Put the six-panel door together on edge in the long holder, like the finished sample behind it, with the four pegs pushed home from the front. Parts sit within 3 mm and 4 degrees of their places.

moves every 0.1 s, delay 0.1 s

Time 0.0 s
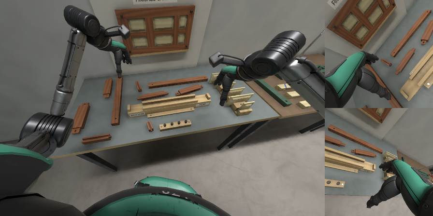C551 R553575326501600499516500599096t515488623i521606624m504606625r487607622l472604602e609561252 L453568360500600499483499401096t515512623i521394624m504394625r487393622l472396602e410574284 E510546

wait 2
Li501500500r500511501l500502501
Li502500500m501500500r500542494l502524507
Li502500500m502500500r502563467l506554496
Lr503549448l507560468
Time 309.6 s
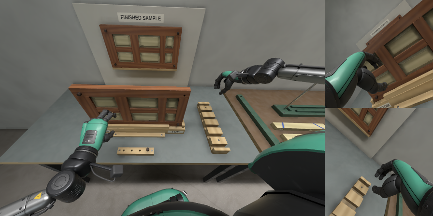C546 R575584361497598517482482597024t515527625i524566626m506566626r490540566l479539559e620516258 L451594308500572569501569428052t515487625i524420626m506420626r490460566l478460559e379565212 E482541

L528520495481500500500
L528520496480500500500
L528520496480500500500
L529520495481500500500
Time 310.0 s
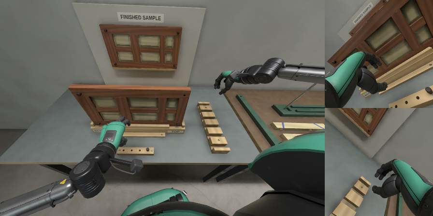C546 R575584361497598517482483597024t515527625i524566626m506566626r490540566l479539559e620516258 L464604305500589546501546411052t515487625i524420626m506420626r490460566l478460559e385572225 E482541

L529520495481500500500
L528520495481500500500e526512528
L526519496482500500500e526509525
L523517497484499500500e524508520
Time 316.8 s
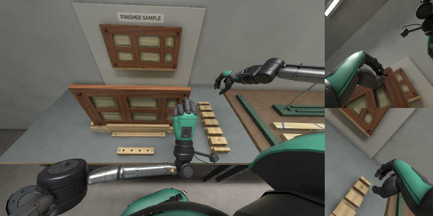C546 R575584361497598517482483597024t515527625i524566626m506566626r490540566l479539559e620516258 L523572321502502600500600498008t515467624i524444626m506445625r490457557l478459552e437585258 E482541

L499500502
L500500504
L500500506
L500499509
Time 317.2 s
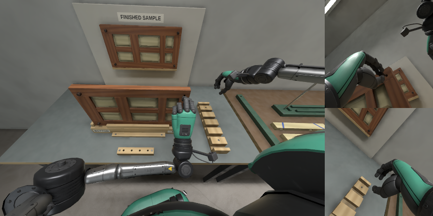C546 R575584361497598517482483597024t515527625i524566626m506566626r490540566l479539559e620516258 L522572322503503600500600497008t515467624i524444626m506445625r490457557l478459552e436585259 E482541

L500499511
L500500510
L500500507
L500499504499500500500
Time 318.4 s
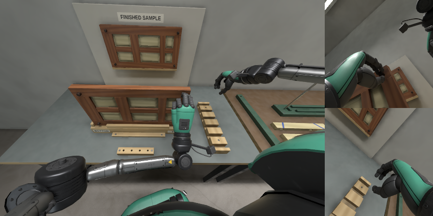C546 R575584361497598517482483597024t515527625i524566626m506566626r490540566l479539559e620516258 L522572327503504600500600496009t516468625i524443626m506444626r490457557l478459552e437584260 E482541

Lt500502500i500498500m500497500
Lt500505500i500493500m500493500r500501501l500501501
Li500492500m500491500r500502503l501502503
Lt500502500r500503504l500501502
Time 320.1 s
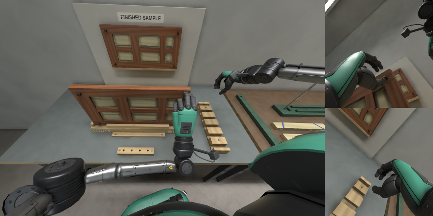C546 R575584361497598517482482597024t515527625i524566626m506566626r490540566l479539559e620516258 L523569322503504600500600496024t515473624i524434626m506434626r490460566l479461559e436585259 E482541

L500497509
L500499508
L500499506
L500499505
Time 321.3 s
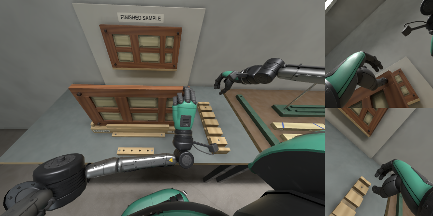C546 R575584361497598517482483597024t515527625i524566626m506566626r490540566l479539559e620517258 L523567327503504600500600496024t515473624i524434626m506434626r490460566l479461559e437583261 E482541

L500500492
hold
L500500498
hold
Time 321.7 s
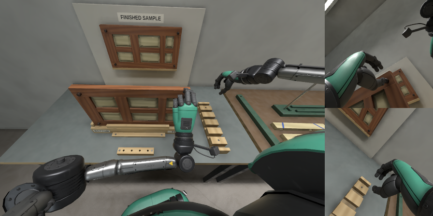C546 R575584361497598517482483597024t515527625i524566626m506566626r490540566l479539559e620517258 L523568324503504600500600496024t515473624i524434626m506434626r490460566l479461559e436583260 E482541

hold
L499498493
L498494488
L492481495498500500500
L486467506496500500500
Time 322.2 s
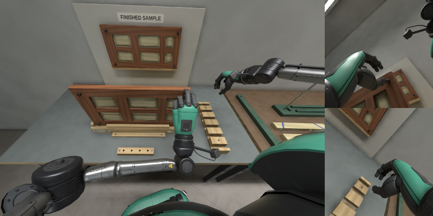C546 R575584361497598517482483597024t515527625i524566626m506566626r490540566l479539559e620516258 L522567322503504600500600496024t515473624i524434626m506434626r490460566l479461559e435584259 E482541

L482459518495501501500e481484510
L480457526493501501500e481480512
L478457531491501501500e483479511
L477462532488501501500e484480509
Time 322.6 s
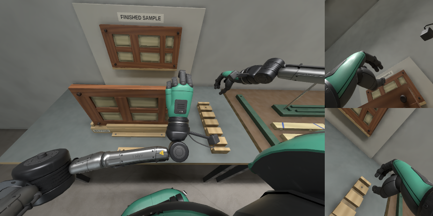C546 R575584361497598517482483597024t515527625i524566626m506566626r490540566l479539559e620516258 L515551328504512599499599488024t515473624i524434626m506434626r490460566l479461559e428578263 E482541

L474477531485501501500e483484505
L470493528483501502500e479487500
L461503523482502502500e470488493
L451506516483502501500e461488487
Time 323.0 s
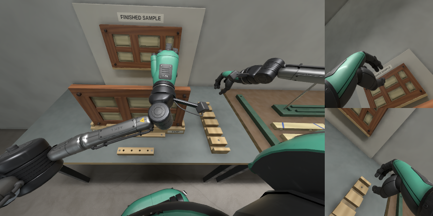C546 R575584361497598517482482597024t515527625i524566626m506566626r490540566l479539559e620516258 L504542342505534594496594467024t515473624i524434626m506434626r490460566l479461559e420571265 E482541

L446507511485501501500e457487483
L445506509486501501500e458485480
L445505507486501501500e460482477
L445505506487501502500e463481474
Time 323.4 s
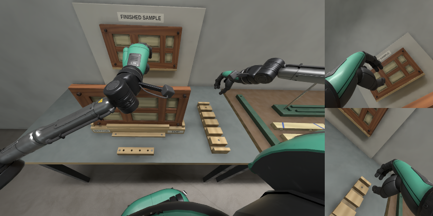C546 R575584361497598517482483597024t515527625i524566626m506566626r490540566l479539559e620516258 L482545347506555584494584446024t515473624i524434626m506434626r490460566l479461559e403565258 E482541

L445506506487501502500e466479473
L445506506487501501500e469478474
L445506506488501501500e473478474
L445506507488501501500e478477476
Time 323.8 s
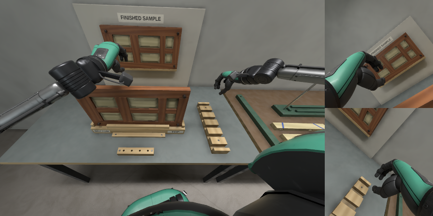C546 R575584361497598517482482597024t515527625i524566626m506566626r490540566l479539559e620517258 L458549350506570571491571431024t515473624i524434626m506434626r490460566l479461559e388556246 E482541

L445505506487501501500
L445507505487501501500
L445507506488501501500
L446509507488501501500
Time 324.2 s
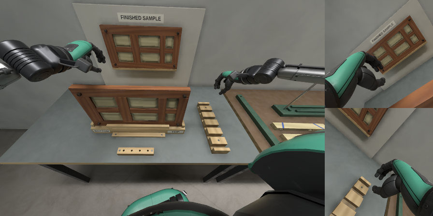C546 R575584361497598517482482597024t515527625i524566626m506566626r490540566l479539559e620517258 L433552352505582557489557419024t515473624i524434626m506434626r490460566l479461559e380547237 E482541

L447512507487501501500
L448516507487501501500
L450521508488501502500
L453527508489501502500
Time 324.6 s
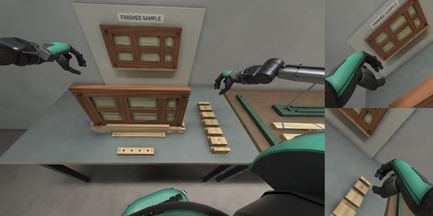C546 R575584361497598517482482597024t515527625i524566626m506566626r490540566l479539559e620517258 L413557354505590543487543411024t515473624i524434626m506434626r490460566l479461559e378542234 E482541

L457531509490501501500
L460535509490501501500
L466537508491501501500e508503516
L472536507493500501500
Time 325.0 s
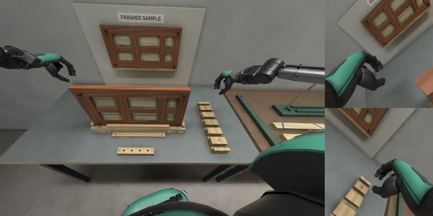C546 R575584361497598517482482597024t515527625i524566626m506566626r490540566l479539559e620517258 L392569357504596527485528405024t515473624i524434626m506434626r490460566l479461559e380544239 E482541

L480526505496500502500
L489516503497500501500
L495508501
hold
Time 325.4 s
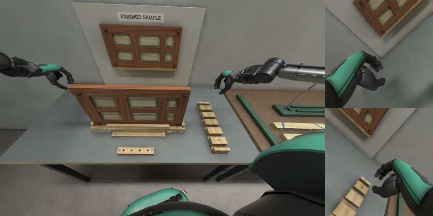C546 R575584361497598517482483597024t515527625i524566626m506566626r490540566l479539559e620516258 L382583359503598518484518403024t515473624i524434626m506434626r490460566l479461559e384545244 E482541

hold
hold
hold
hold
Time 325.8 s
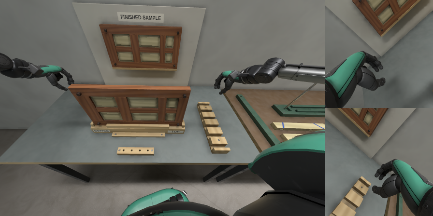C546 R575584361497598517482482597024t515527625i524566626m506566626r490540566l479539559e620516258 L381584359503598517484517403024t515473624i524434626m506434626r490460566l479461559e384546244 E482541

hold
hold
hold
hold
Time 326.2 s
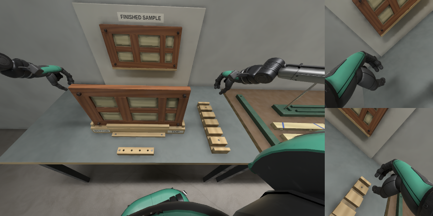C546 R575584361497598517482483597024t515527625i524566626m506566626r490540566l479539559e620516258 L381584359503598517484517403024t515473624i524434626m506434626r490460566l479461559e384546244 E482541

done
